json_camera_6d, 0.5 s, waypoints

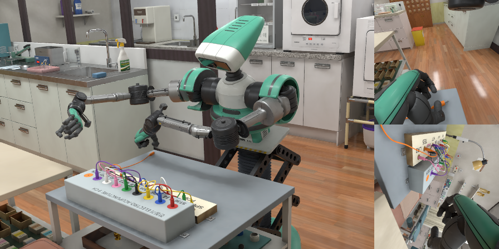R -487 52 1690, -57 63 -52, 75 15 -64, 12, tips 17 27 107, 18 66 107, 6 43 74, -10 40 66, -22 39 59. L -161 95 1945, 28 70 65, 88 9 -47, 9, tips 17 -30 106, 18 -64 108, 6 -44 74, -10 -41 66, -22 -39 60. Base. Camera 676, -5 -96 -28
{"right": {"position": [-0.487, 0.052, 1.690], "rotation": [0.324, 0.759, 0.564, 0.752, 0.155, -0.641], "gripper": 0.012, "thumb": [0.017, 0.027, 0.107], "index": [0.018, 0.066, 0.107], "middle": [0.006, 0.043, 0.074], "ring": [-0.010, 0.040, 0.066], "little": [-0.022, 0.039, 0.059]}, "left": {"position": [-0.161, 0.095, 1.945], "rotation": [0.393, -0.706, 0.589, 0.876, 0.092, -0.474], "gripper": 0.009, "thumb": [0.017, -0.030, 0.106], "index": [0.018, -0.064, 0.108], "middle": [0.006, -0.044, 0.074], "ring": [-0.010, -0.041, 0.066], "little": [-0.022, -0.039, 0.060]}, "base": [0.000, 0.000, 0.000]}

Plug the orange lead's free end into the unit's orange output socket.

{"right": {"position": [-0.487, 0.052, 1.690], "rotation": [0.324, 0.759, 0.564, 0.752, 0.155, -0.640], "gripper": 0.012, "thumb": [0.017, 0.028, 0.107], "index": [0.018, 0.067, 0.108], "middle": [0.006, 0.043, 0.074], "ring": [-0.010, 0.040, 0.065], "little": [-0.021, 0.039, 0.059]}, "left": {"position": [-0.158, 0.144, 1.961], "rotation": [0.370, -0.739, 0.564, 0.884, 0.093, -0.459], "gripper": 0.009, "thumb": [0.017, -0.031, 0.107], "index": [0.018, -0.064, 0.108], "middle": [0.006, -0.044, 0.075], "ring": [-0.010, -0.041, 0.066], "little": [-0.021, -0.039, 0.060]}, "base": [0.000, 0.000, 0.000]}
